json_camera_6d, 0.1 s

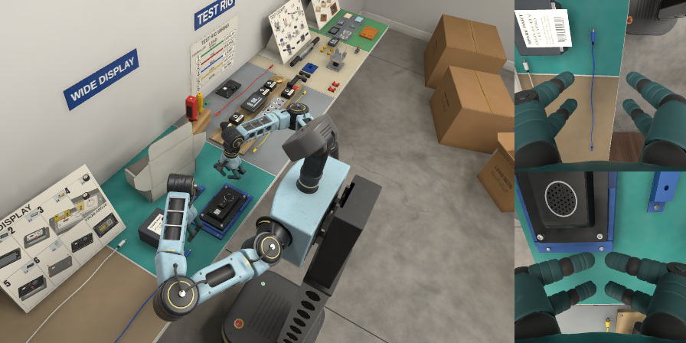R -119 17 1597, -12 66 74, -86 -44 25, 9, tips 19 -13 109, 19 12 109, -19 12 109, -19 -12 109. L -237 185 1215, -11 66 74, 87 42 -24, 57, tips 19 37 131, 19 -37 131, -19 -37 131, -19 37 131. Base. Camera 1299, 11 -66 -74
{"right": {"position": [-0.119, 0.017, 1.597], "rotation": [-0.492, 0.610, -0.621, -0.863, -0.437, 0.254], "gripper": 0.009, "thumb": [0.019, -0.013, 0.109], "index": [0.019, 0.012, 0.109], "middle": [-0.019, 0.012, 0.109], "ring": [-0.019, -0.012, 0.109]}, "left": {"position": [-0.237, 0.185, 1.215], "rotation": [0.473, -0.619, 0.626, 0.873, 0.422, -0.243], "gripper": 0.057, "thumb": [0.019, 0.037, 0.131], "index": [0.019, -0.037, 0.131], "middle": [-0.019, -0.037, 0.131], "ring": [-0.019, 0.037, 0.131]}, "base": [0.000, 0.000, 0.000]}

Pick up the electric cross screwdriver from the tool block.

{"right": {"position": [-0.118, 0.011, 1.590], "rotation": [-0.492, 0.611, -0.620, -0.863, -0.435, 0.256], "gripper": 0.009, "thumb": [0.019, -0.013, 0.109], "index": [0.019, 0.012, 0.109], "middle": [-0.019, 0.013, 0.109], "ring": [-0.019, -0.012, 0.109]}, "left": {"position": [-0.237, 0.184, 1.214], "rotation": [0.473, -0.619, 0.627, 0.874, 0.421, -0.244], "gripper": 0.057, "thumb": [0.019, 0.037, 0.131], "index": [0.019, -0.037, 0.131], "middle": [-0.019, -0.037, 0.131], "ring": [-0.019, 0.037, 0.131]}, "base": [0.000, 0.000, 0.000]}
